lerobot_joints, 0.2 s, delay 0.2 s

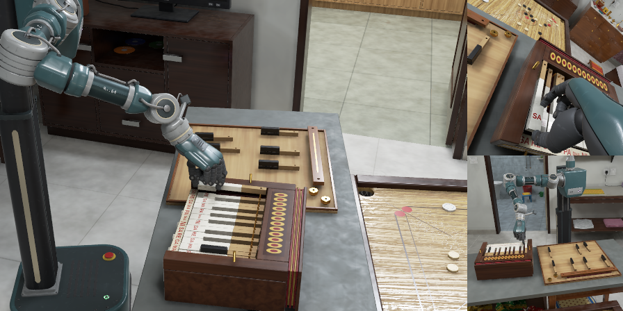R joints 49 100 -73 105 64 -35 50, 429 -516 129, 1 7 -100, 91 -42 -2, 23, tips 14 20 125, 21 74 126, 6 43 74, -10 40 66, -21 39 60. Torso joints 728. Base. Camera 310 -1855 960, 12 86 -49, 99 -12 2
{"j1.pos": 49.4, "j2.pos": 100.0, "j3.pos": -73.4, "j4.pos": 104.8, "j5.pos": 63.9, "j6.pos": -35.2, "j7.pos": 49.6, "grip.pos": 24, "thumb_x.pos": 14.0, "thumb_y.pos": 20.5, "thumb_z.pos": 124.8, "index_x.pos": 20.7, "index_y.pos": 74.5, "index_z.pos": 125.8, "middle_x.pos": 5.9, "middle_y.pos": 43.3, "middle_z.pos": 74.4, "ring_x.pos": -9.8, "ring_y.pos": 40.0, "ring_z.pos": 66.0, "little_x.pos": -21.4, "little_y.pos": 39.0, "little_z.pos": 59.6, "t1.pos": 728.5, "forward.pos": 0.0, "left.pos": 0.0, "turn_left.pos": 0.0}

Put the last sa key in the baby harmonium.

{"j1.pos": 49.0, "j2.pos": 99.8, "j3.pos": -75.2, "j4.pos": 105.5, "j5.pos": 59.0, "j6.pos": -32.9, "j7.pos": 55.5, "grip.pos": 9, "thumb_x.pos": 15.9, "thumb_y.pos": 33.2, "thumb_z.pos": 122.6, "index_x.pos": 20.4, "index_y.pos": 62.3, "index_z.pos": 123.6, "middle_x.pos": 6.0, "middle_y.pos": 43.7, "middle_z.pos": 73.9, "ring_x.pos": -9.8, "ring_y.pos": 40.0, "ring_z.pos": 66.0, "little_x.pos": -21.2, "little_y.pos": 39.0, "little_z.pos": 59.7, "t1.pos": 728.5, "forward.pos": 0.1, "left.pos": 0.1, "turn_left.pos": 0.0}
